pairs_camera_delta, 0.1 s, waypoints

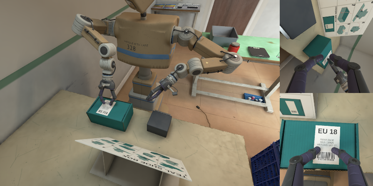R -199 58 813, -10 92 37, -95 -20 23, 27, tips 0 -23 147, 0 20 148. L 52 32 754, -75 65 7, -30 -24 -92, 14, tips 0 16 146, 0 -15 147. Base. Camera 735, -3 -71 -70

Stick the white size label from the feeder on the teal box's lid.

R: position x=-14 y=+34 z=-29 rotation rx=-0.2 ry=+0.2 rz=-0.1 grip=+1 thumb thumb_x=+0 thumb_y=+0 thumb_z=-1 index index_x=+0 index_y=+1 index_z=-1 | L: position x=+0 y=+0 z=+1 rotation rx=+0.1 ry=+0.0 rz=+0.0 grip=-1 thumb thumb_x=+0 thumb_y=+0 thumb_z=+0 index index_x=+0 index_y=-1 index_z=+0 | base forward=+0 left=+0 turn_left=+0.0
